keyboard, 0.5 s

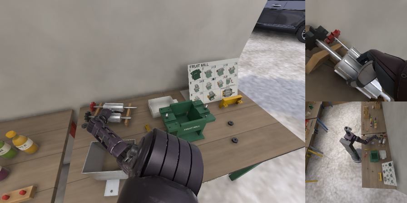R -288 635 519, 0 93 38, 2 -38 93, 44, tips 13 8 104, 17 64 105, 3 65 105, -10 65 102, -23 68 92. Base. Head -76 44. Camera 685, 0 69 72, 100 0 0

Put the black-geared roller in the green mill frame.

> r40 w1 x15
